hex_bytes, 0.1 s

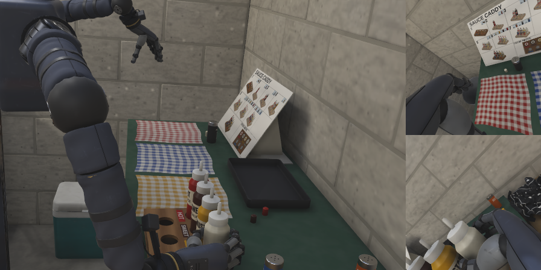R 76 490 802, 25 10 96, 97 -9 -25, 47, tips 15 11 124, 21 74 125, 4 73 125, -13 74 122, -28 71 109. L -182 303 1680, 0 100 0, -77 0 -64, 96, tips 15 12 123, 21 -106 124, 4 -106 125, -13 -107 122, -28 -104 102. Base. Camera 605, 3 33 94, 100 -9 0

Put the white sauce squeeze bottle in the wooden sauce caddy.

80080080080080080047B8007CC80080085A800800861800806853800801866800800800800800800800000800800800800800800800800800800800800800800800800800800
